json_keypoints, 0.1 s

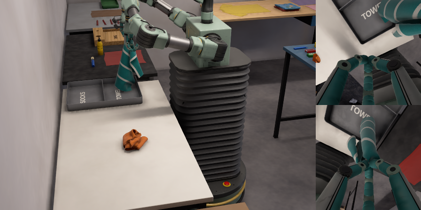R 434 -188 317, 0 0 -100, 0 -100 0, 2, tips 0 -6 148, 9 5 148, -8 7 148. L 434 -12 308, 1 0 -100, -1 -100 0, 0, tips 0 7 146, 7 -4 147, -7 -4 148. Base. Camera 652 1897 977, -16 -87 -47, -98 19 -2
{"right": {"points": [433.8, -188.2, 436.7, 433.7, -176.8, 316.7, 433.6, -199.1, 316.7], "thumb": [0.0, -6.3, 148.2], "index": [8.7, 5.4, 148.0], "middle": [-8.5, 6.6, 148.1]}, "left": {"points": [433.5, -11.8, 428.3, 434.1, -21.8, 308.3, 434.2, -1.8, 308.3], "thumb": [0.0, 6.9, 146.3], "index": [6.5, -4.4, 147.2], "middle": [-6.7, -4.2, 147.7]}, "base": [0.0, 0.0, 0.000]}

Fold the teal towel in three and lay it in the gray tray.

{"right": {"points": [433.8, -188.4, 436.4, 433.6, -162.5, 316.5, 433.5, -213.9, 316.4], "thumb": [0.0, 20.9, 130.5], "index": [-21.5, -12.7, 122.5], "middle": [22.0, -12.7, 122.4]}, "left": {"points": [434.1, -12.2, 428.1, 434.7, -22.3, 308.1, 434.8, -2.3, 308.1], "thumb": [0.0, 3.5, 144.9], "index": [1.4, -1.6, 144.4], "middle": [-0.7, -2.0, 144.8]}}
